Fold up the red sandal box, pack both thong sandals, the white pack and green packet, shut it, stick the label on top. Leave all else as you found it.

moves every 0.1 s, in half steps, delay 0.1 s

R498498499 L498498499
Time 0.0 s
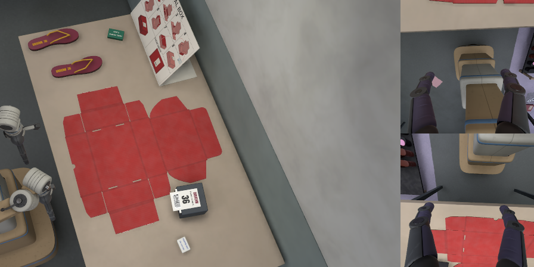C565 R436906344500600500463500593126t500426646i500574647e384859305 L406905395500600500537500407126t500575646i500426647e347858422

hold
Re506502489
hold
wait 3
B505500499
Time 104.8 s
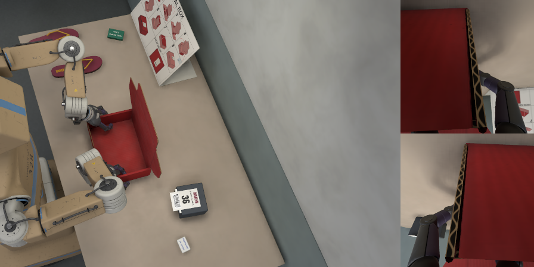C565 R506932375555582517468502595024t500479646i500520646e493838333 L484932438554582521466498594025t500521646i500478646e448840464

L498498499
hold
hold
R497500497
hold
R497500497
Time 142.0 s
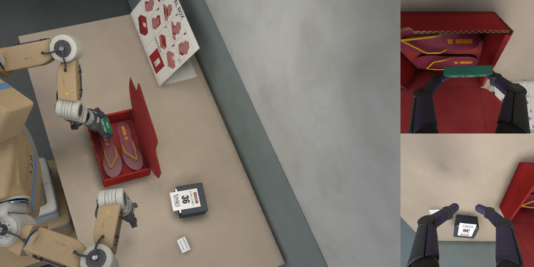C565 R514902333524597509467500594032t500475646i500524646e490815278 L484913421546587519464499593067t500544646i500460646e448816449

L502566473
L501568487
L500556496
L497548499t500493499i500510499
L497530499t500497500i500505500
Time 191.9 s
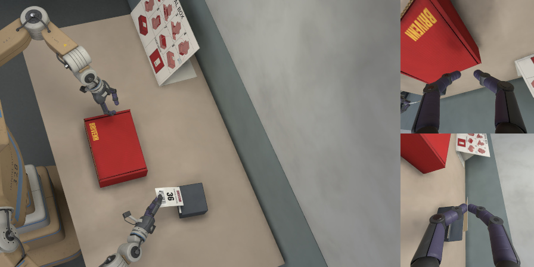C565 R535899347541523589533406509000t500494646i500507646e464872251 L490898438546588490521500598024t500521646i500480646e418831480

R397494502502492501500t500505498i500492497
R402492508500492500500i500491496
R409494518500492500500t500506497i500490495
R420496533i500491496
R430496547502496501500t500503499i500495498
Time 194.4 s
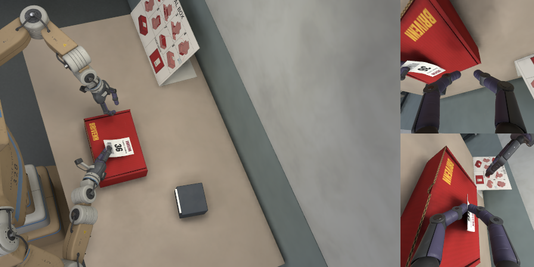C565 R486909397527535590552416517000t500494646i500507646e461894277 L490898439546588490521500598024t500521646i500480646e418830480

L515502457
L533506414
L539508395
L536506398
L536508398
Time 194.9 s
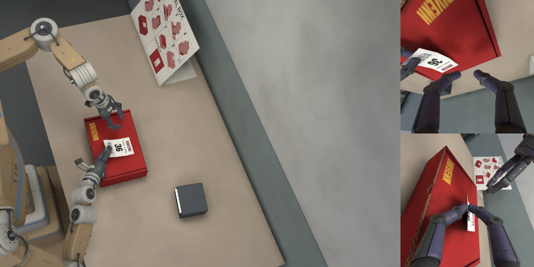C565 R486909396527535590552416517000t500494646i500507646e461894277 L497900421546589490521500598024t500521646i500480646e428830469

L534514404
L522536438
L512556466
L503552491
L497532501
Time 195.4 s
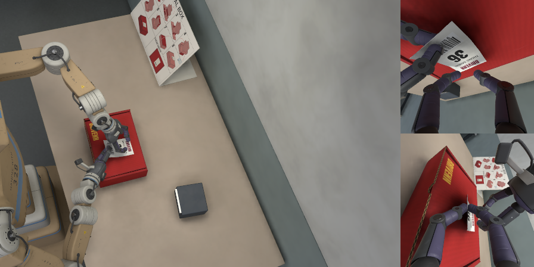C565 R486909396527535590552416517000t500494646i500507646e461894277 L504910403545589491521500598024t500521646i500480646e438836450

L495524502
L496518501e501508498
L497510501
hold
Rt500504498i500494498
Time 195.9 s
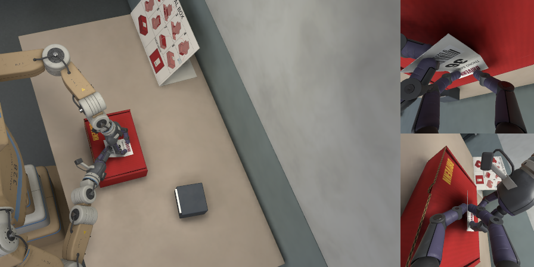C565 R486909396527535590552416517000t500494646i500507646e461894277 L504914404547588491520499598023t500520646i500480646e438838450

Rt500503498i500495498
Rt500502499i500496499
Rt500501500i500499500
R498496499t500499500i500501500
Rt500497500i500503500
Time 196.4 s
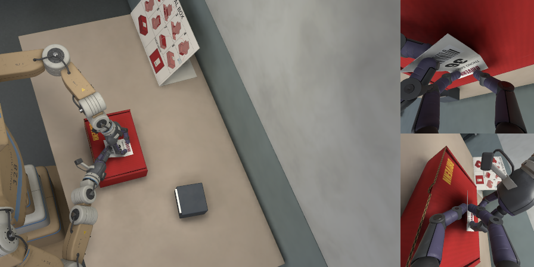C565 R486909396527535590552416517000t500493646i500508647e461894277 L504914404547588491520499598023t500520645i500480646e438838450

Rt500495500i500505500 Lt500502501
Rt500485500i500512500 Li500500501
Rt500484500 Lt500502502
Rt500487499
Rt500493499
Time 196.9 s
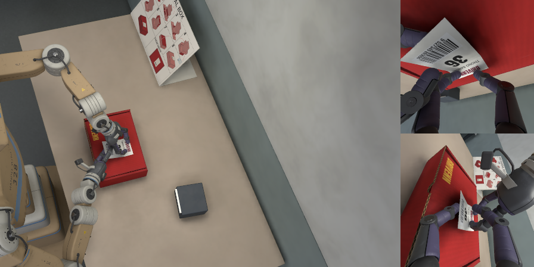C565 R486909396527535590551416517026t500476646i500519647e461894277 L504914404547588491520499598023t500520646i500480647e438838450

hold
Rt500498500i500502500 Lt500503501
Rt500499500i500503500
R496498501t500501500
R496496501
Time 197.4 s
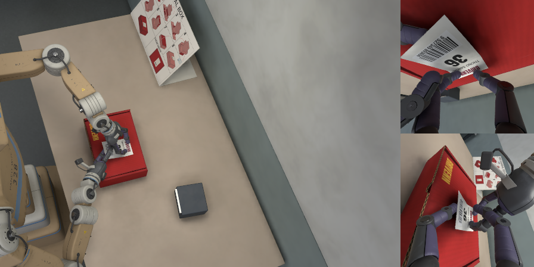C565 R486909396527535590551416517028t500475645i500519646e461894277 L504914404546588491520500598023t500520646i500480647e438838450

Rt500502500 Lt500503502
Rt500502501
Rt500502501i500502501
R498496499t500502501 Lt500504501i500500499
hold
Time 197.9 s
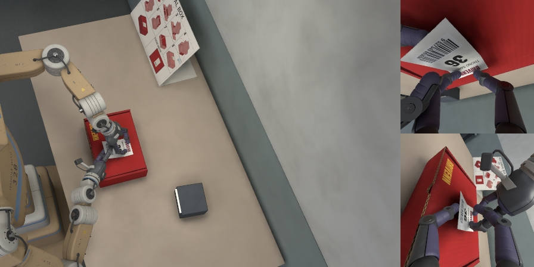C565 R486908396527535590551416517026t500478646i500521647e461893277 L504914404546588491520499598023t500520646i500480647e438838450

R497496501i500501500
R496496501 Li500499500
Lt500504502
R494496500
R490496499
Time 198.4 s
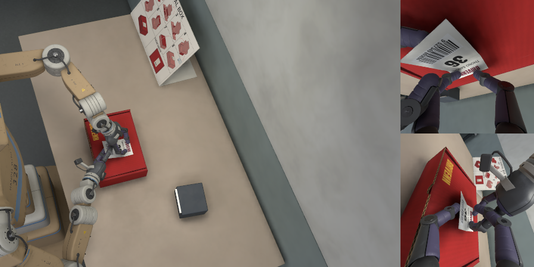C565 R485908396527535590551416517026t500479647i500521647e461894277 L504914404546588491520499598023t500520646i500480646e438838450

R488498498t500501499 Lt500505502i500499501
R487498495t500501499i500499500
R485498495
R489498496
R490498499 Lt500505502
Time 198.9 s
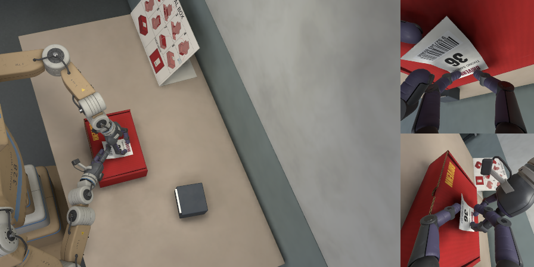C565 R483908395527535590552416517025t500480646i500521647e460894276 L504914404547588491520499598023t500520646i500480647e438838450

R490498499
R491500497
R487500495
R482498496
R477498494
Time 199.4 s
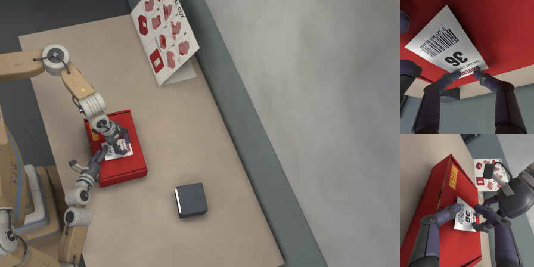C565 R480908394527535590552416517025t500480646i500521647e459895275 L504914404547588491520499598023t500520646i500480647e438838450

R475498493
R482498496
hold
R497496501
hold
R500496494 L496508501
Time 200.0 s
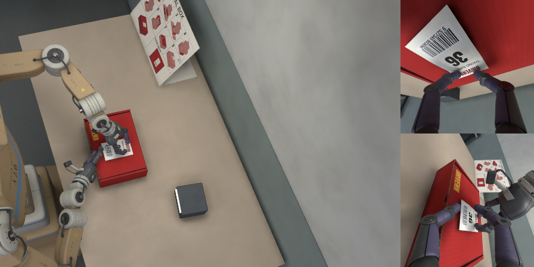C565 R476908393527535590552416517025t500480646i500521647e457896274 L504914404547588491520499598023t500520646i500480647e438838450

R513488464501500498500e510476461 L494498500
R525478430501500496500e511458427 L488488498
R531474413502500494500e505446413 L472486494t500504502
R531474411502500494500 L457488489t500499500
R533474414501500496500 L460496488t500496499i500501500
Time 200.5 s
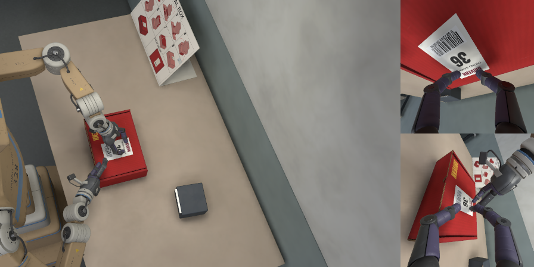C565 R483904378528533590549414516025t500480646i500521647e458888261 L500912402546588491520500598029t500525648i500480647e438838451

R535476415501500496500 L469506491t500496498
R536478417 L482514496
R538478418 L491518501
R538478416 L495510502
R536478415
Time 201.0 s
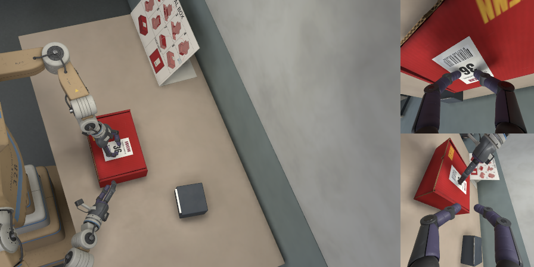C565 R493898354529532590547413516025t500480646i500521647e454869240 L495914400547588490520500598023t500521646i500480647e437839453

R536478417 Li500499500
R538478418 L495508502
R536478417
R534480423 L493506502t500500501
R519486454 L491498501
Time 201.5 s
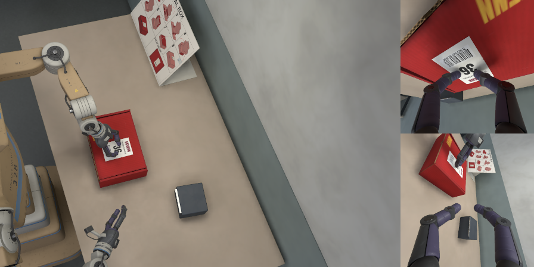C565 R503892330529532590548413516025t500480646i500521647e447848230 L495914401547588491521499598023t500521646i500480647e437839453

R505492485 L485488499
R498496499 L471484492
L460488488
L462498489
L469506491
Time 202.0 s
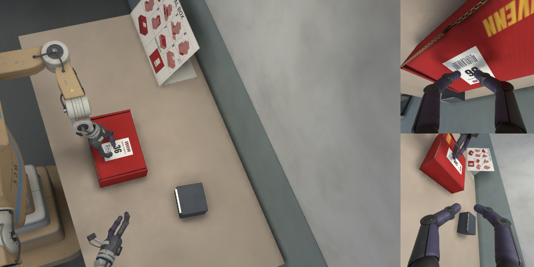C565 R505891326529532590547413516025t500480646i500521647e446843229 L489912399546588490521500598024t500521647i500480647e437838453

L482514496
L492518499
hold
L494510498
hold
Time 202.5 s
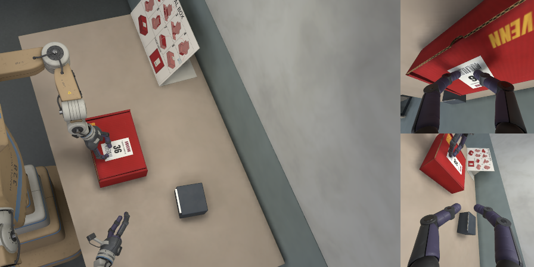C565 R505891326529532590547413516025t500480646i500521647e446844229 L486914398547588491520499598024t500520646i500480647e437839453

hold
hold
L496504501
L495478502
Re500502500 L493450508e496452505
L487440529499498502500e486436522
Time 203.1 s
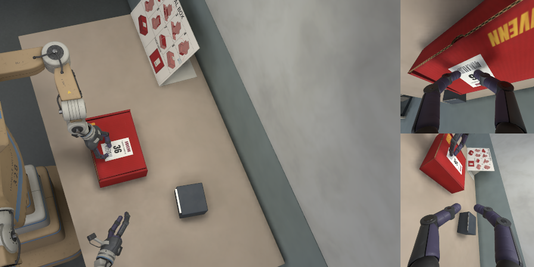C565 R505891326529532590547413515025t500480646i500521647e446844229 L486912398546588491521500598024t500521647i500480647e437839453

L480452557499496502500e476454543
L473468582499494504500e464476566
L469478599501492504500e454486577
L466484607501492504500e443480577
L467484605501494504500e437474571
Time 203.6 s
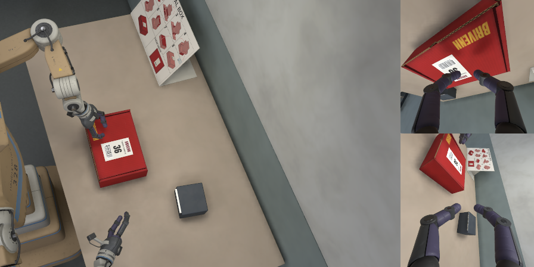C565 R505891326529532590547413516025t500480646i500521647e446843229 L480902417544589493516500599024t500521647i500480647e429828467

L464482606501494504500e432482567
L465482604501494504500e429496564
R497498501 L466484607501492504500e427500557
L466484609502492505500
L466484609502492505500
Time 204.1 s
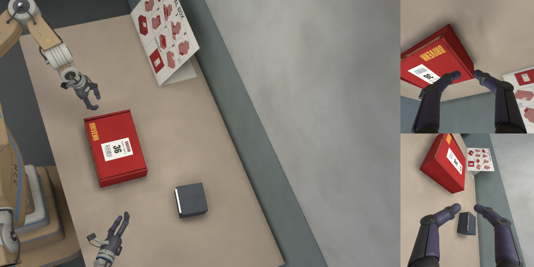C565 R505891326529532590547413516025t500480646i500521647e446844229 L471898446542591496509500600024t500521647i500480647e409824486

L466484607501494504500
L467482605501494504500
L468484597501492504500
L479490560
L493496521
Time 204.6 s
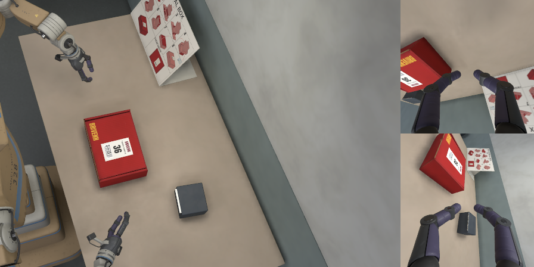C565 R505891327529532590547413516025t500480646i500521647e446844229 L462894474538592498503501600024t500521647i500480647e389826496

hold
hold
hold
hold
hold
